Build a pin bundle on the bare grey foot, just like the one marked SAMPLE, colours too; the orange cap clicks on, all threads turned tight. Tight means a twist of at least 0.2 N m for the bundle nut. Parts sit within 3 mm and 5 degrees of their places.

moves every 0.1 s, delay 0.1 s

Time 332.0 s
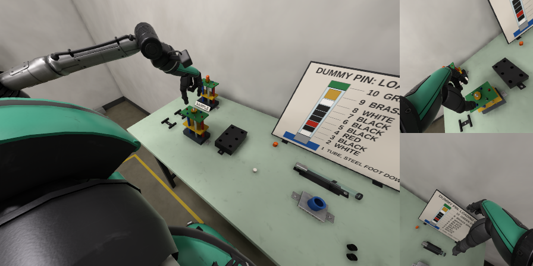C546 R597500316500600500563500577096t515488623i521606624m504606625r487607622l472604602e597494223 L488563357500600500432500426051t515494626i517411628m505445609r490460566l479461560e394522303 E539543

Li505487497m502461508
Lm501485499
Lt500502500
hold
hold
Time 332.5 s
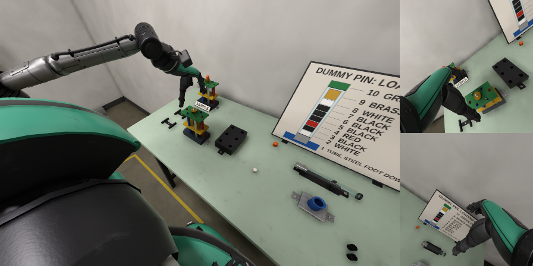C546 R597500316500600500563500577096t515488623i521606624m504606625r487607622l472604602e597494223 L488563357500600500432500426096t516512623i523395625m506394625r490460566l479461560e394522303 E539543

L500504500498499502500t500497501i500504501m500504500
L500509500495498505500t499491502i500510501m500510501
L501514501492497507500t499487501i500511500m500513500
L501517502491496508500t500488500m500513500
L501518501493497506500t500491499i501508499m500512500
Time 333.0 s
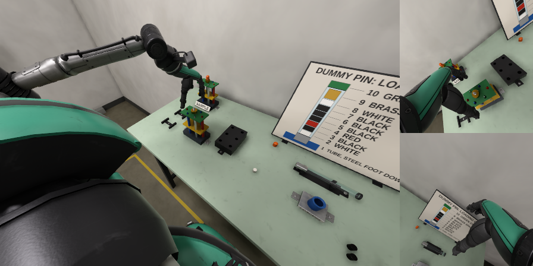C546 R597500316500600500563500577096t515488623i521606624m504606625r487607622l472604602e597494223 L488566357495600493434491425085t515504625i523406626m506403625r490460566l479461560e397524307 E539543

L501516500497499503500t500490500i501511500m500512500
L500509499t500487500i500513500m500512500
L499503499t500487500i500512500m500512500
Lt500489500i500511500m500510500
Lt500492500i500505500m500505500
